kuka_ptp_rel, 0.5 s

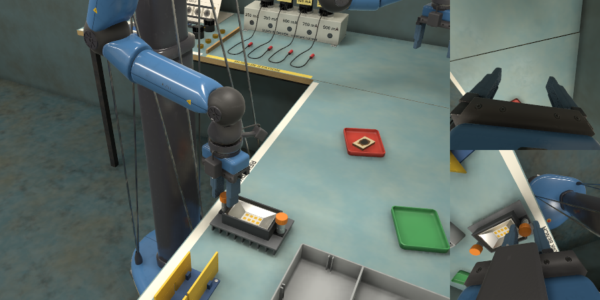R joints 2 -33 116 0 -83 100, 221 -220 70, 0 0 -100, -98 20 0, 34. L joints 42 23 83 1 -103 -148, 457 548 204, 4 2 -100, 96 -28 4, 94. Torso joints 831. Base. Camera 634 -848 712, -45 69 -57, 83 55 0

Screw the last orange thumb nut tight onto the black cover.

R: PTP_REL {A1 -0.58, A2 -0.14, A3 0.09, A4 -0.32, A5 0.24, A6 -58.00}
